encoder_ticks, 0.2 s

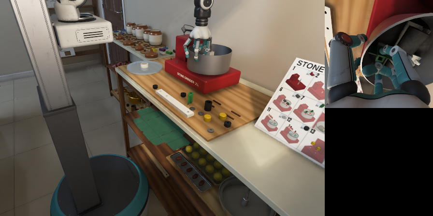R joints 15 42 99 0 39 18, 596 -138 1019, 0 0 -100, 84 -54 0, 46, tips 0 -55 147, 15 -5 147, -12 -17 93, -11 13 147, -52 -17 147. Torso joints 854. Base. Camera -114 -933 1347, 45 72 -53, 85 -52 0
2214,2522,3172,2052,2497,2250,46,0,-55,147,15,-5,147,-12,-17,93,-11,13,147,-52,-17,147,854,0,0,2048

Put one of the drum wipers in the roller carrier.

2214,2521,3172,2052,2496,2250,44,0,-55,147,16,-4,145,-12,-17,93,-10,14,146,-53,-17,147,854,0,0,2048
